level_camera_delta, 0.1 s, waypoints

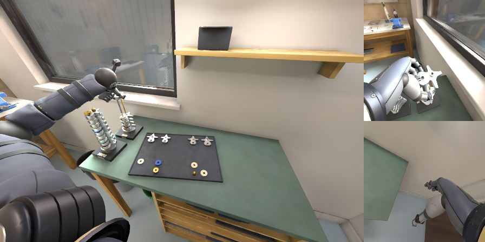R 545 280 132, 0 100 0, 51 0 86, 96, tips 15 -12 123, 21 106 124, 4 106 125, -13 107 122, -28 104 102. L -356 294 619, 16 82 55, 96 -1 -27, 23, tips 16 -20 107, 17 -73 107, 6 -45 63, -10 -43 56, -22 -42 50. Base. Head 30 36. Camera 559, 0 59 81, 100 0 0

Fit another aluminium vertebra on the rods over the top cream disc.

R501500500 L500530500500500500486t501488497i502511496m500500501r500501501l501501501 B500500500 E496499
